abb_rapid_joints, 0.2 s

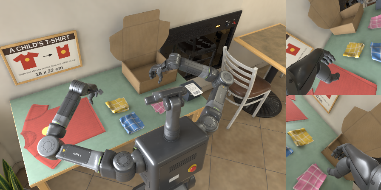R joints 110 59 -80 110 80 -77 38, 519 -230 202, 0 0 -100, 97 26 0, 43, tips 15 18 124, 21 76 125, 4 76 125, -13 76 122, -28 78 109. L joints 97 49 -68 99 85 -71 10, 558 170 182, 4 -3 -100, -77 64 -5, 43, tips 15 -18 124, 21 -76 125, 4 -76 125, -13 -77 122, -28 -78 110. Torso joints 193. Base. Camera -365 417 1157, 60 -38 -71, -50 -87 4
T_ROB_R: MoveAbsJ [110.5,58.8,-79.8,110.4,80.3,-77.4,38.0], vmax, fine, tool0;
T_ROB_R: g_MoveTo 43.1;
T_ROB_R: Set_thumb [14.7,17.9,124.1];
T_ROB_R: Set_index [21.2,75.8,125.3];
T_ROB_R: Set_middle [4.1,76.2,125.2];
T_ROB_R: Set_ring [-12.7,76.3,122.0];
T_ROB_R: Set_little [-27.9,78.4,109.4];
T_ROB_L: MoveAbsJ [96.9,49.2,-68.2,99.1,85.3,-71.3,10.3], vmax, fine, tool0;
T_ROB_L: g_MoveTo 43.5;
T_ROB_L: Set_thumb [14.7,-17.5,124.2];
T_ROB_L: Set_index [20.9,-76.0,125.2];
T_ROB_L: Set_middle [3.8,-76.1,125.5];
T_ROB_L: Set_ring [-12.7,-76.7,122.0];
T_ROB_L: Set_little [-27.9,-78.3,109.6];
Set_torso [192.8];
Set_base [0.0,0.0,0.0];

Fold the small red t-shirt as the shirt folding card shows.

T_ROB_R: MoveAbsJ [110.5,58.6,-79.9,110.4,80.2,-77.5,38.2], vmax, fine, tool0;
T_ROB_R: Set_thumb [14.8,17.9,124.1];
T_ROB_R: Set_index [21.2,75.9,125.3];
T_ROB_R: Set_middle [4.1,75.9,125.1];
T_ROB_R: Set_ring [-12.7,76.4,122.0];
T_ROB_R: Set_little [-27.8,77.8,109.4];
T_ROB_L: MoveAbsJ [96.8,49.3,-68.1,99.0,85.5,-71.2,10.0], vmax, fine, tool0;
T_ROB_L: g_MoveTo 43.3;
T_ROB_L: Set_thumb [14.8,-17.3,124.2];
T_ROB_L: Set_index [20.9,-75.2,125.2];
T_ROB_L: Set_middle [3.9,-75.4,125.4];
T_ROB_L: Set_ring [-12.8,-76.9,122.0];
T_ROB_L: Set_little [-27.8,-77.6,109.6];
Set_base [0.0,6.2,0.0];
